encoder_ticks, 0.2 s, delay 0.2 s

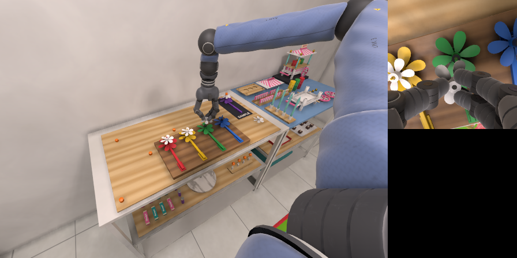R joints 121 56 -125 110 -76 13 -113, 699 -418 150, 0 0 -100, -28 -96 0, 5, tips 0 -15 177, 15 11 178, -15 13 178. Torso joints 632. Base. Head -28 41. Camera 129 -47 659, 66 -35 -66, -47 -89 0
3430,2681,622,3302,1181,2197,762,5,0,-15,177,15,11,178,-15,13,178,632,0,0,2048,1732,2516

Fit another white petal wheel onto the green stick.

3416,2694,615,3303,1188,2178,747,0,0,-12,175,15,10,178,-15,11,177,632,0,0,2048,1733,2516
